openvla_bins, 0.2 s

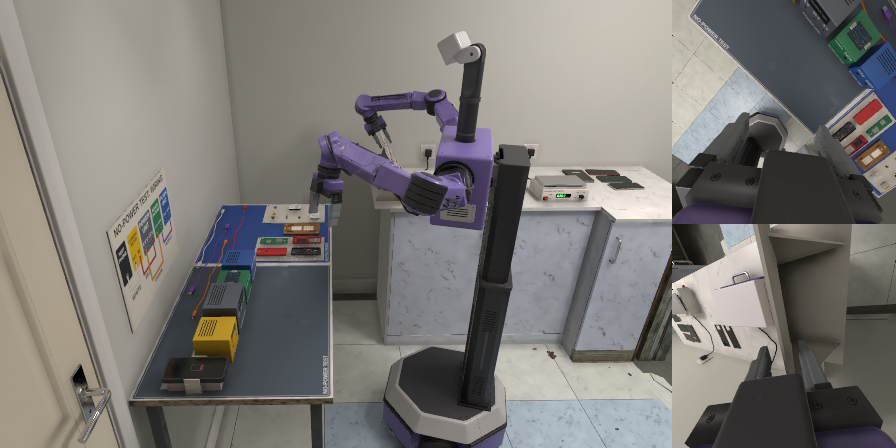R 232 -385 2263, 51 76 41, -86 45 22, 40. L -40 -25 1422, -14 92 37, -57 -38 73, 94. Base. Camera 944, 0 -89 -46

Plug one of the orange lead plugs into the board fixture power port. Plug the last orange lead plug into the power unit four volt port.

120 116 121 127 128 130 60 128 128 128 128 128 128 146 128 128 128
